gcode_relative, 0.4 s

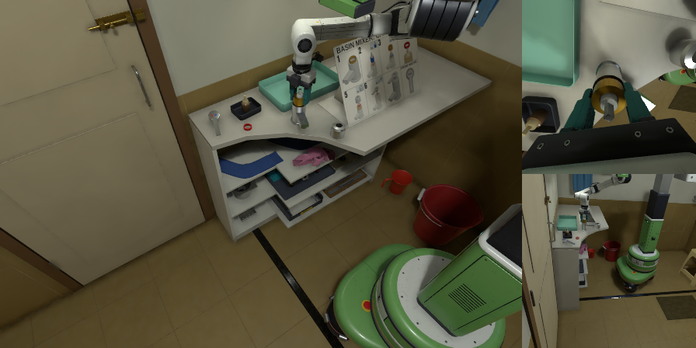R 701 34 905, 0 0 -100, -96 -28 0, 47. Base. Camera 6 673 1587, 54 -35 -77, -58 -81 -4

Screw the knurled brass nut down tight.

G91 G1 X-0.6 Y0.2 Z-1.2 A-0.2 B0.5 C-1.6 S37.3
